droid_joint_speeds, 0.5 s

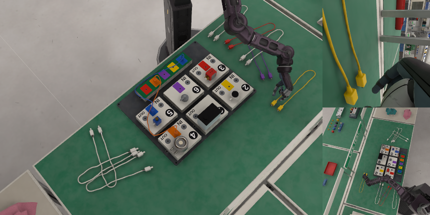R joints -16 60 12 64 4 -68 37, 196 -724 50, -64 -36 -68, 49 -87 0, 13, tips 12 22 104, 12 57 105, 6 36 62, -9 34 56, -18 33 49. Torso joints 736. Base. Camera -421 -1349 1486, 5 44 -90, 97 -22 -5

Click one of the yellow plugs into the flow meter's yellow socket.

[0.06, -0.01, -0.05, -0.05, -0.04, 0.01, -0.01, 0.85, 0.000, 0.000, 0.000, 0.000, 0.000, 0.000, 0.000, 0.000, 0.000, 0.000, 0.000, 0.000, 0.000, 0.000, 0.000, 0.000, 0.000, 0.000, 0.000]
